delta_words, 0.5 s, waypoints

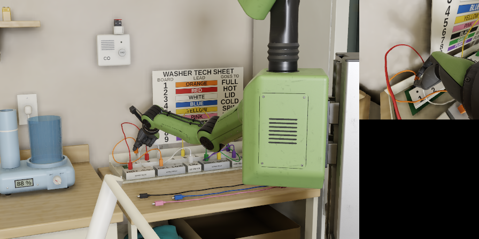R -170 453 1825, -55 79 26, 42 0 91, 2, tips 15 34 125, 16 57 126, 6 45 66, -10 41 59. Base. Camera 542, 0 19 98, 100 1 0

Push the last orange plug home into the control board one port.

R down 1 close 2t501507498i501493498m500500500r500501499 B500500500
